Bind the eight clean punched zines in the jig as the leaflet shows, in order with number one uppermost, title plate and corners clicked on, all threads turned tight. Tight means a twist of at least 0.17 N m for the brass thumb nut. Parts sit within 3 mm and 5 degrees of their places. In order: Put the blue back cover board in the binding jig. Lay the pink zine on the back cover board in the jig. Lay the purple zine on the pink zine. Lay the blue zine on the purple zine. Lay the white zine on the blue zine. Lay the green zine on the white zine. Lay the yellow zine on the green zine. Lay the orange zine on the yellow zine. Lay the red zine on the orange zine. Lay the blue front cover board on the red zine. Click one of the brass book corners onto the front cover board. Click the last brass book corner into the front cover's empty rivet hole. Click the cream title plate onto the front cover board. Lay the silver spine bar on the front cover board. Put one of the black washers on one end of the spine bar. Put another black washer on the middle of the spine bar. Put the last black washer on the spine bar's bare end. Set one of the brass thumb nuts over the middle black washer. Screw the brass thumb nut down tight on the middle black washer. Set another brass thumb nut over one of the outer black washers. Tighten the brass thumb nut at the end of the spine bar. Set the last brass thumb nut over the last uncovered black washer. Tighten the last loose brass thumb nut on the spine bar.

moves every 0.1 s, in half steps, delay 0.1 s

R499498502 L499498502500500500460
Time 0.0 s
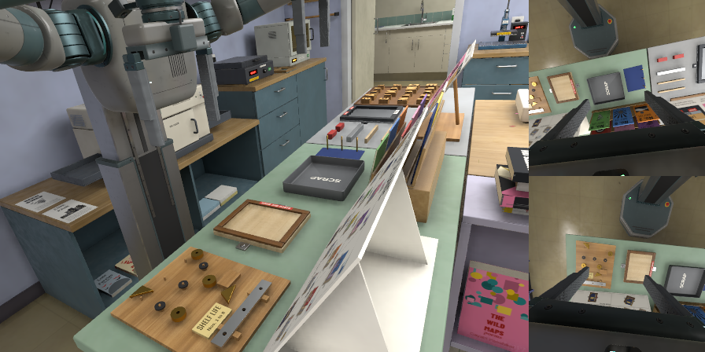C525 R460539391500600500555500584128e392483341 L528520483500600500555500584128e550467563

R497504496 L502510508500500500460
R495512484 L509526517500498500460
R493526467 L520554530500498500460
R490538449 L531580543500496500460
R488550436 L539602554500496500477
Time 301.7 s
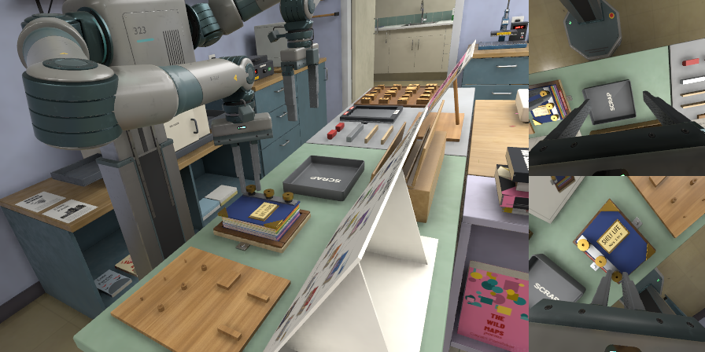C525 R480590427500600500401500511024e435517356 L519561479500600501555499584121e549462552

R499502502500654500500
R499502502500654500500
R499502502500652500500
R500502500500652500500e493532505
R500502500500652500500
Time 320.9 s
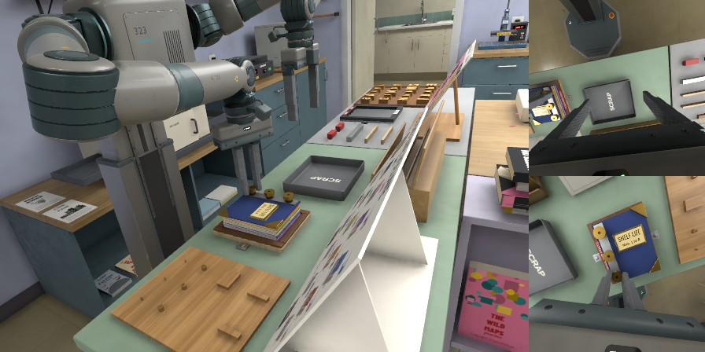C525 R480591427500600500405500469024e435515356 L519561479500600501555500584121e549462552

R498498499499652502500
R497498501499652502500e497528505
R497498501499652502500
R497498501500652500500
R497498501500652500500
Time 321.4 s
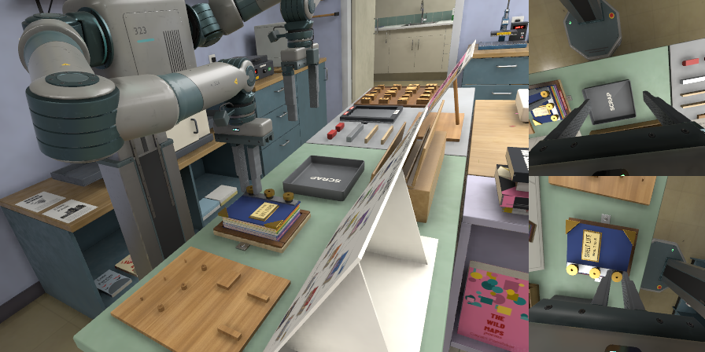C525 R480591427500600500426500567024e434521356 L519561479500600501555500584121e549462552

R497498501500652500500
R497498501500652500500e493532505
R497498501500652500500
R497498501500652500500
R497498501500652500500
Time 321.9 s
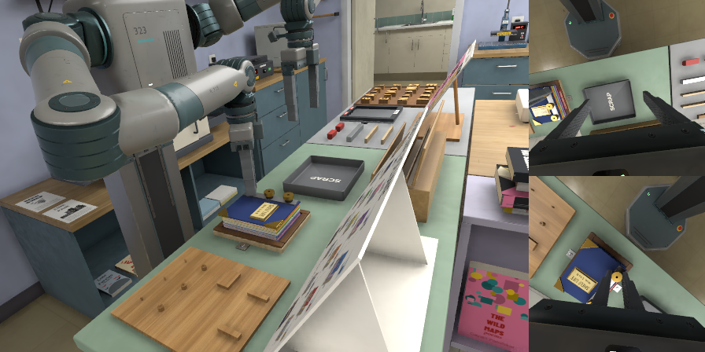C525 R480591427500600500521500598024e432528357 L519561479500600501555500584121e549462552

R497498501500652500500
R499498502500652500500e494534510
R499498502500652500500
R499498502500646500500
R497498501500606500500
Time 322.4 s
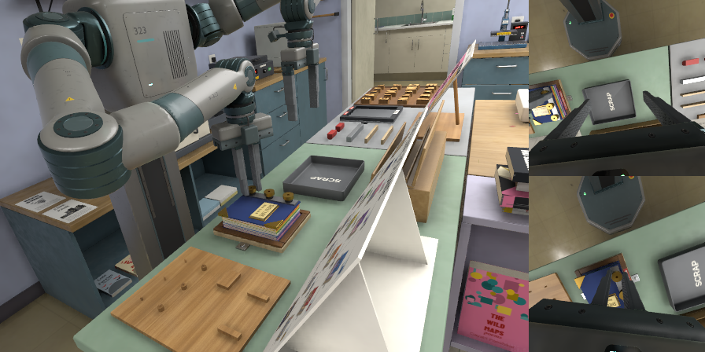C525 R480591427500600500595500531024e431535360 L519561479500600501555500584121e549462552

R497498501500562500500
hold
hold
hold
hold
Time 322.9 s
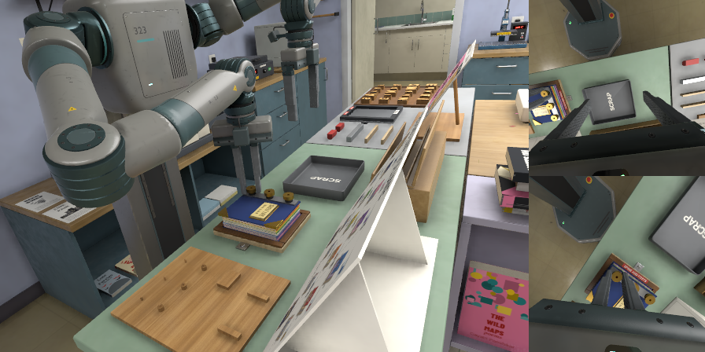C525 R480591427500600500600500495024e430538360 L519561479500600501555500584121e549462552

hold
R497498501500488500510
R497498501500470500508
R497498501500432500500
R499498502500394500500e507466488
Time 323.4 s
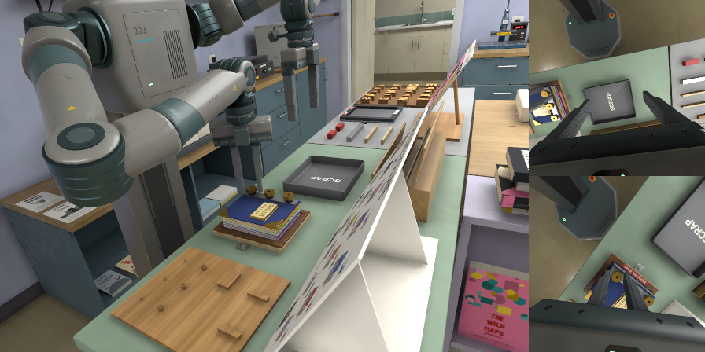C525 R480591427500600500600500509032e430537360 L519561479500600501555499584121e549462552

R499498502500366500500
R499498502500354500500
R497498501502350501500
R497498501502350501500
R497498501500348500500
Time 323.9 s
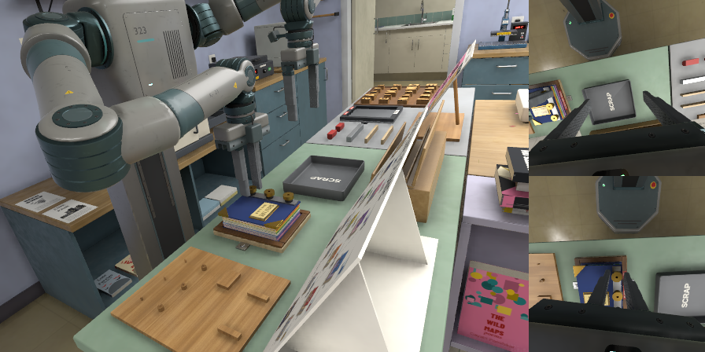C525 R480591427500600500549500587032e432529358 L519561479500600501555499584121e549462552

R497498501500348500500
R497498501500348500500
R497498501500348500500e508462493
R499498502500348500500
R498498499500348500500
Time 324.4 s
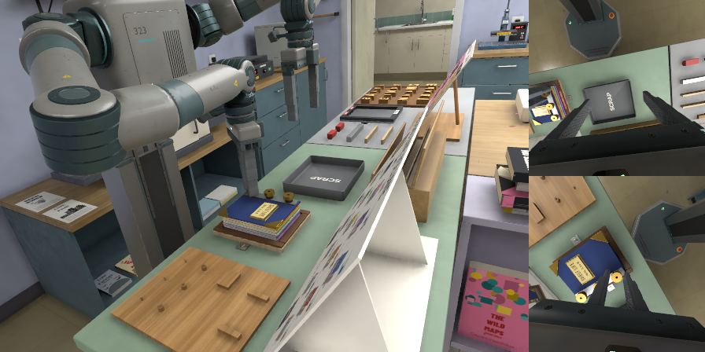C525 R480591427500600500449500586032e434522356 L519561479500600501555499584121e549462552

R498498499500348500500
R497498501500348500500
R497498501500348500500
R499498502500348500500e510466499
R499498502500348500500
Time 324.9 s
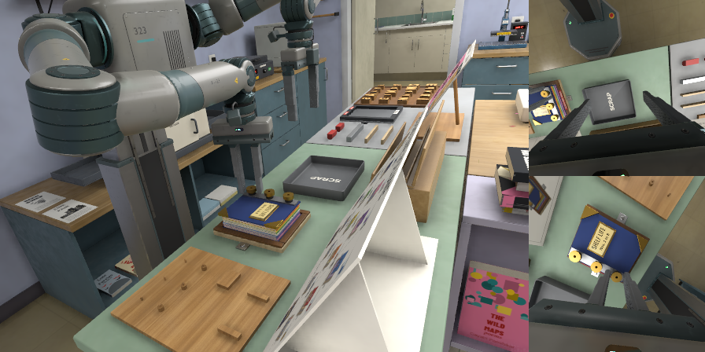C525 R480591427500600500400500499032e435516356 L519561479500600501555499584121e549462552

R499498502501348498500
R497498501503348499500
R497498501502348501500
R498498499500348500500
R500498500500348500500e509470500
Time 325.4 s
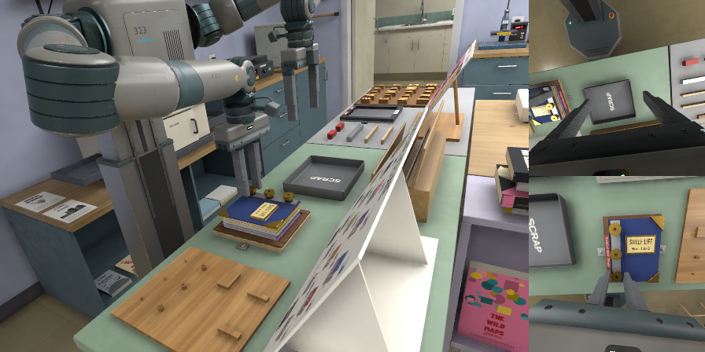C525 R480591427499600500451500413032e437510356 L519561479500600501555499584121e549462552

R499498502501348498500
R497498501500356500500
R497498501500392500500
R497498501500436500469
R497500501500482500500
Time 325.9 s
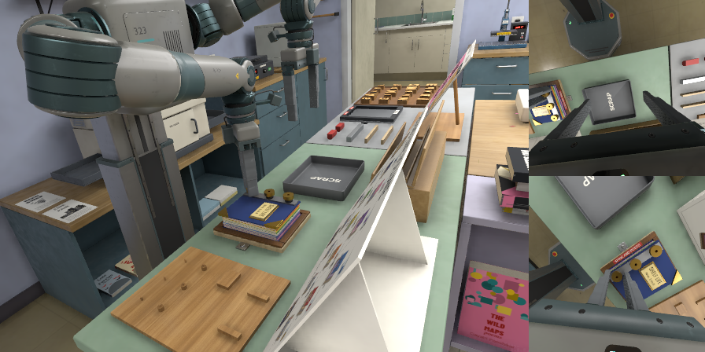C525 R480591427500600500534500406024e438505356 L519561479500600501555499584121e549462552

R497500501500518500500
R497500501500564500500e497508498
R497500501500604500500
R497500501500634500500
R497500501500646500500
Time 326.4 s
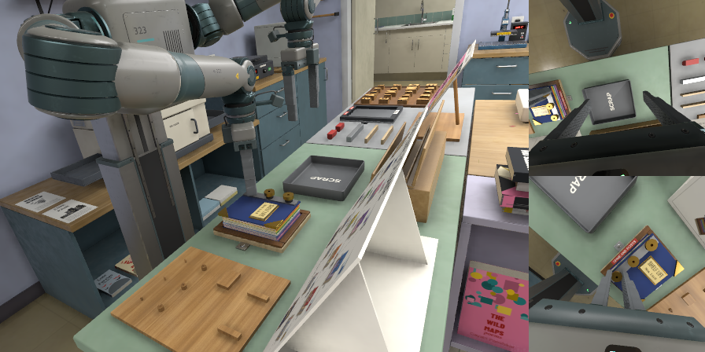C525 R480591427500600500491500400024e438507356 L519561479500600501555500584121e549462552

R497500501500650500500
R497500501500650500500
R497500501500652500500
R497500501500652500500e493528501
R497500501500652500500
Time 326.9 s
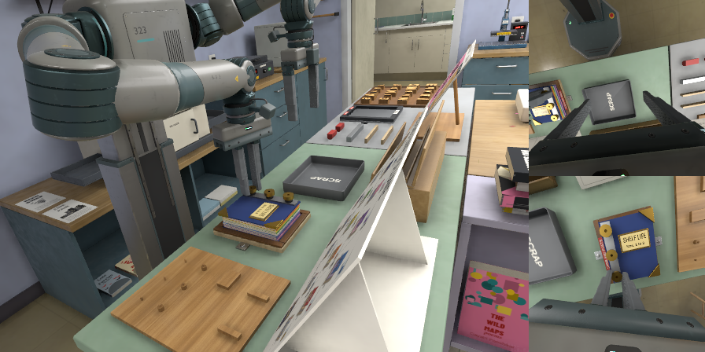C525 R480591427500600500410500457024e436514356 L519561479500600501555500584121e549462552

R497500501500650500500
R497500501500650500500
R497500501500652500500
R497500501500652500500
R497500501500652500500
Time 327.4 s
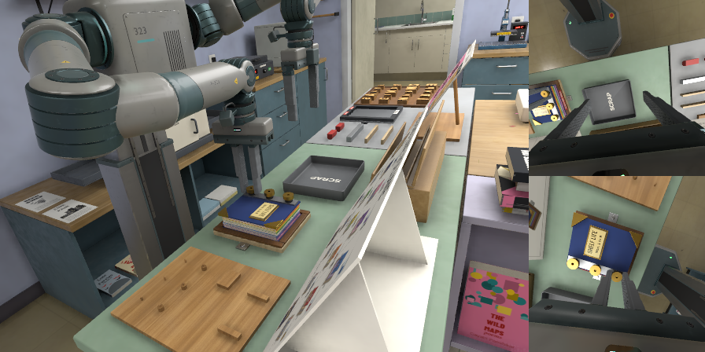C525 R480591427500600500417500556024e434520356 L519561479500600501555500584121e549463552

R497500501500652500500e493532505
R497500501500652500500
R497500501500652500500
R497500501500652500500
R497500501500652500500
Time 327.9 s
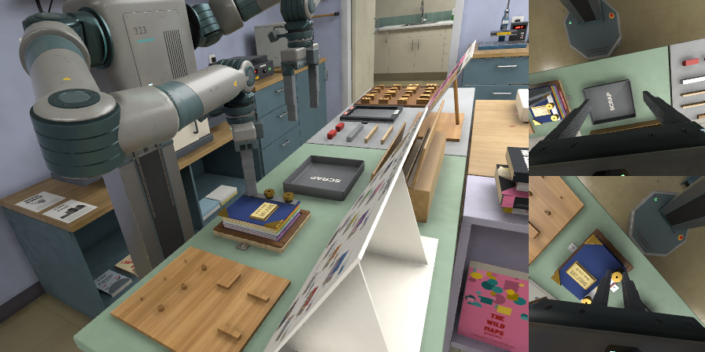C525 R480591427500600500507500600023e432527357 L519561479500600501555500584121e549462552

R499500502500652500500e493534508
R499498502500652500500
R498498499500652500500
R498498499500652500500
R498498499500644500500
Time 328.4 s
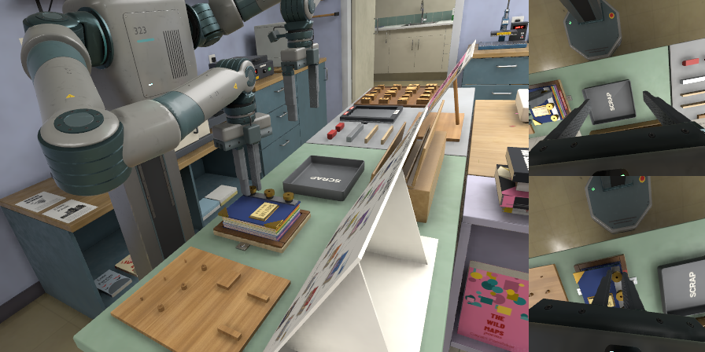C525 R480591427500600500589500545023e431534359 L519561479500600501555500584121e549462552

R497500501500608500500e494524506
hold
hold
hold
hold
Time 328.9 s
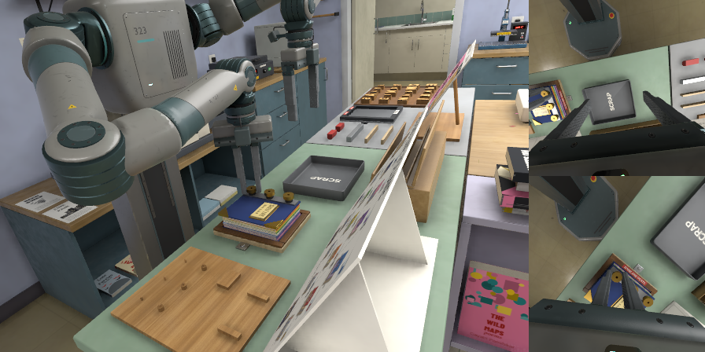C525 R480591427500600500600500501023e431537360 L519561479500600501555500584121e549462552

hold
R497498498500522500500
R497498498500538500500
R497498501500538500500
R497498501
hold
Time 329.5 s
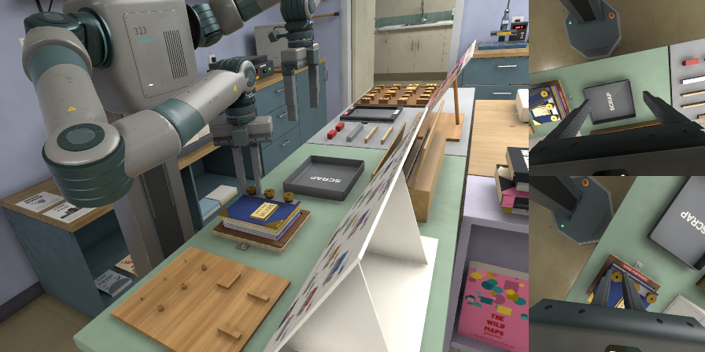C525 R480591427500600500599500485024e430538360 L519561479500600501555500584121e549462552

hold
hold
R497498501500502500510
R497498501500502500509
hold
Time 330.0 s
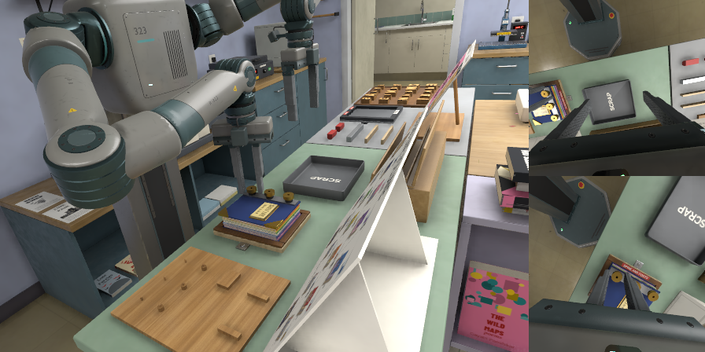C525 R480591427500600500598500483033e430538360 L519561479500600501555500584121e549462552

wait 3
R497488501
R498474499
R498452495e509462489
R497438485e506432476
R497430464e492422466
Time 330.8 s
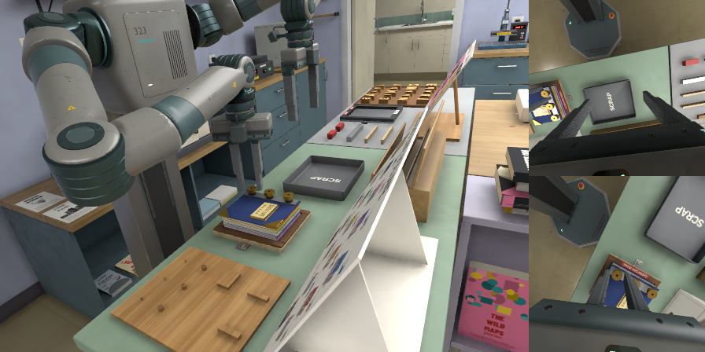C525 R480587427500600500598500482033e431533359 L519561479500600501555499584121e549462552

R495430442e471426458
R494432425
R493432414500500500540
R493434409500500500540e441426458
R494436412500500500540e442422461
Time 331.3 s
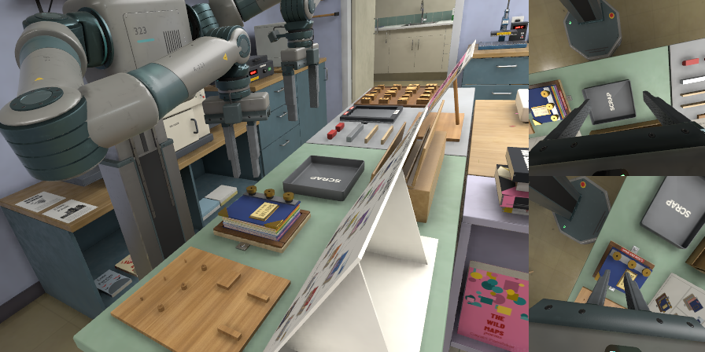C525 R479573414500600500598500482047e423520351 L519561479500600501555500584121e549462552

R496444425500500500528
R495456442
R496472466
hold
hold
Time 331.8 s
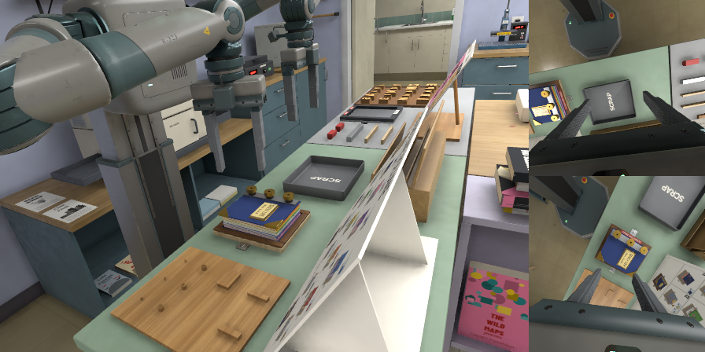C525 R479564401500600501598500482084e416511346 L519561479500600501555499584121e549463552

R498498499
hold
hold
hold
hold
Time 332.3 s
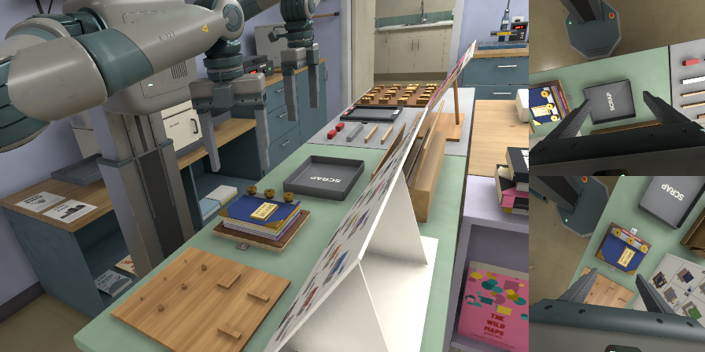C525 R479564401500600500598500482090e415510346 L519561479500600501555499584121e549463552

hold
hold
hold
hold
hold
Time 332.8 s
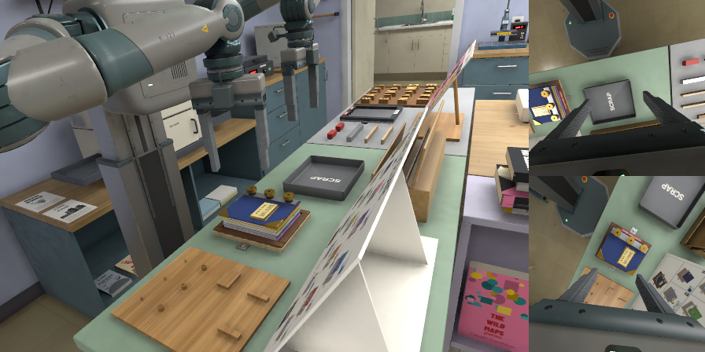C525 R479564401500600500598500482090e415510346 L519561479500600501555499584121e549463552

done
